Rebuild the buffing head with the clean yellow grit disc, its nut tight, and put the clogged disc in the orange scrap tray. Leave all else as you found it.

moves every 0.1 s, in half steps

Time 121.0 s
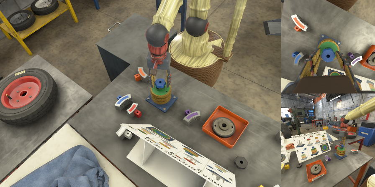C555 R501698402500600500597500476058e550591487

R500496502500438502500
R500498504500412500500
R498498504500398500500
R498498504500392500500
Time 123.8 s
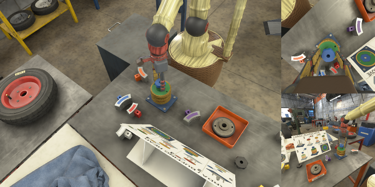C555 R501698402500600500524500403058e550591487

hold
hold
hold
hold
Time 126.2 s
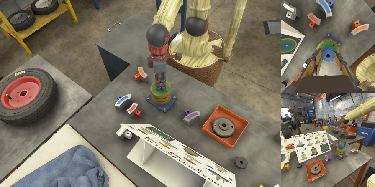C555 R501698401500600500506500600043e550591487

R500498504498604498500
R500498504500576500500
R500498504500546500500
R500498504500528500500
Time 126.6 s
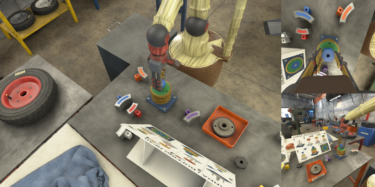C555 R501698401500600500552500586043e550592487

R500498504500524500500
R500498504498524500500
R500496504498526500500
R500496504500526500500
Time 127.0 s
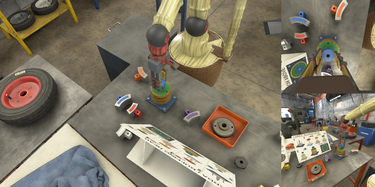C555 R501698401500600500564500577043e550592487

R500496504500524500500
R501496506500526500500
R501496506498526500500
R501496506498526498500
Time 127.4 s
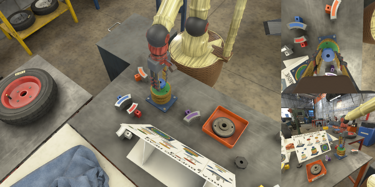C555 R501698401500600500574500568043e550591487

R500496504500526500500
R500496504500520500500
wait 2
R501496506500508500523
R501494506
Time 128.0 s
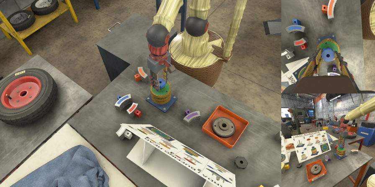C555 R501698401500600500579500561043e550591487

hold
hold
hold
hold
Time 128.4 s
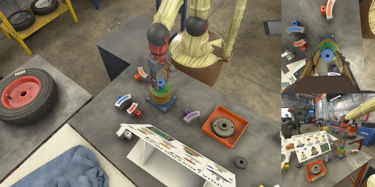C555 R501698402500600500581500559058e550591488

R498498500
hold
hold
hold
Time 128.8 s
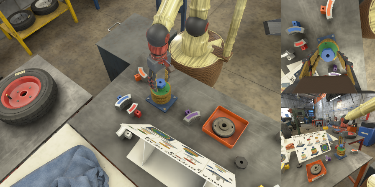C555 R501698402500600500581500558066e550591487

R500486504
R500472504498500500540
R500448504494500503540
R501428506490500505540
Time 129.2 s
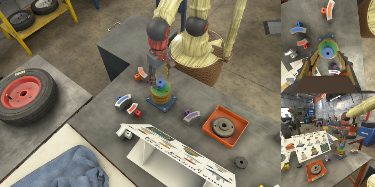C555 R501693402499600499581502558066e552591490

R508416517485500510540
R515416531479500512540
R525426544473500515540
R530440553471500515540
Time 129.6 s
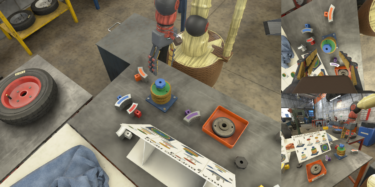C555 R505675408489597481580521556088e562589509

R535446561473500515540
R535448567475500515540
R532456559479500512500
R525464548483500510500
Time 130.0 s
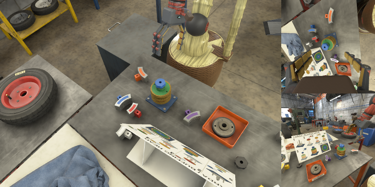C555 R513665421478591464577539551123e577596535

R515476531490500505500
R510484519494500503500
R505492510
R503494506498500500500
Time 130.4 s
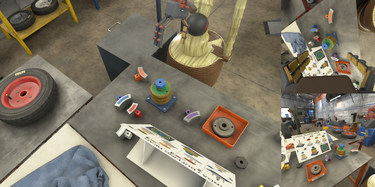C555 R515662424476588460576543549132e582600543

R500496504
hold
hold
hold
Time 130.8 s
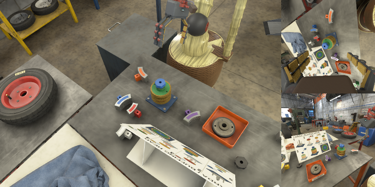C555 R515662425476588459576543549132e582600544

hold
hold
hold
hold
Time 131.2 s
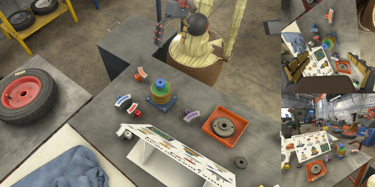C555 R515662424476588459576543549132e582600544

done
